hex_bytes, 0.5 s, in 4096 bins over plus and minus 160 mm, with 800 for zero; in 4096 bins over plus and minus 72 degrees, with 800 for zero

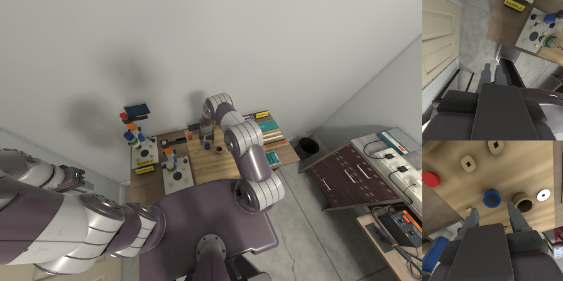R -26 836 488, 1 100 -2, 100 -1 -2, 66. L -436 510 108, 0 100 1, 91 0 41, 13. Base. Camera 926, 0 86 52, 100 0 0

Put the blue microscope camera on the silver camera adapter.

8277FA8A07FE8037DC4D37FC8007FF800800800DD4800800800
